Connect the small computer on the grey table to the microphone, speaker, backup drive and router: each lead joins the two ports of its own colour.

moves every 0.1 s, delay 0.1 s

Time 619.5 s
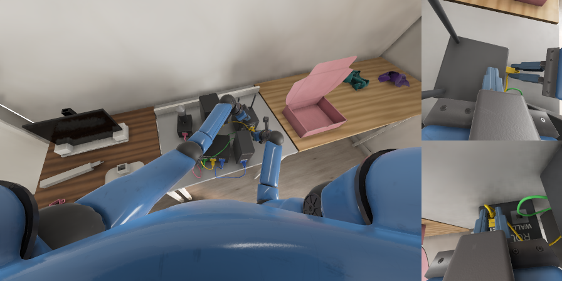C561 R571687369488577563403503477016e559653256 L560669382562576519530500404000e484620302

R497500515
R497500514 L502509498
R497500514 L502509497
hold
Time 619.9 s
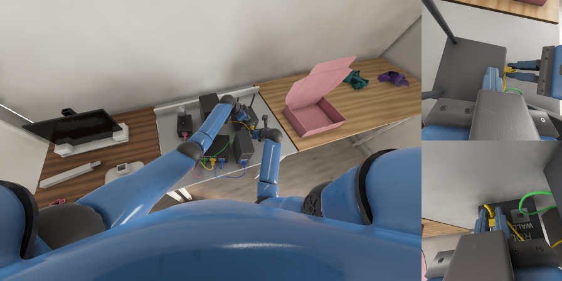C561 R570687372488577562403503477016e559653259 L559669383562576520530501405000e484620302

hold
R498500503 L501509498
R499500500 L501509499
R499500500 L500509500
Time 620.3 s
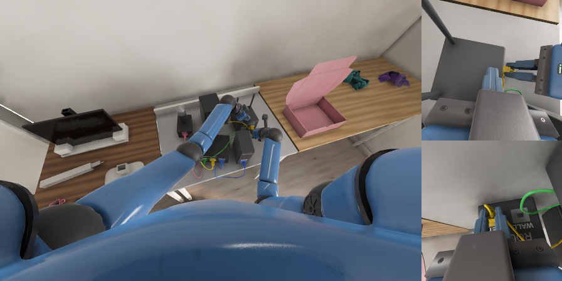C561 R570687372487577562403503477016e559653259 L560669382562576520530501405000e484621301

hold
hold
R499500500500498500500 L499510501
R500500500 L500511501
R501500500500497499500
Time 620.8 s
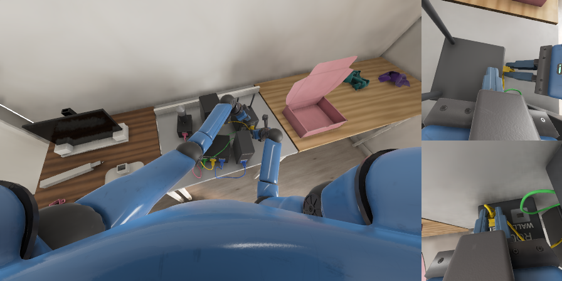C561 R570687372487577562403503476016e559653259 L560669382562576519529500404000e484620302

R501500500500497499500
R500500501500498500500 L500512500
R499500503 L500512499
R498500507
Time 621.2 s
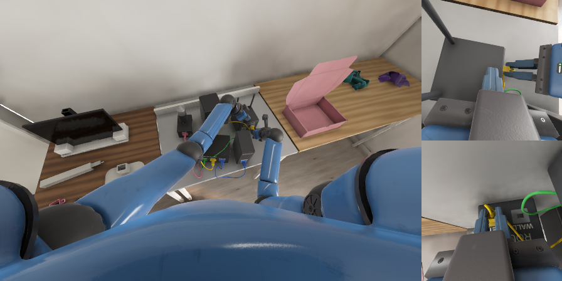C561 R570687372486577562404504474016e560653259 L560669382563576519529500404000e484620302

R497500511 L501512498
R497500513
R497500513
R497499511499499500500 L501512497
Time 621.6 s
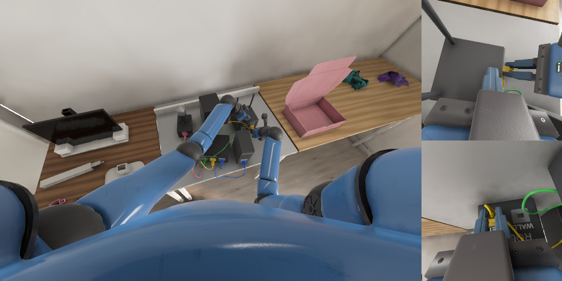C561 R570687374486578561404504473016e560653262 L560669383562575521530501405000e484620302

R498498509496500499500
hold
R497499509501500500500
R497501509507500502500
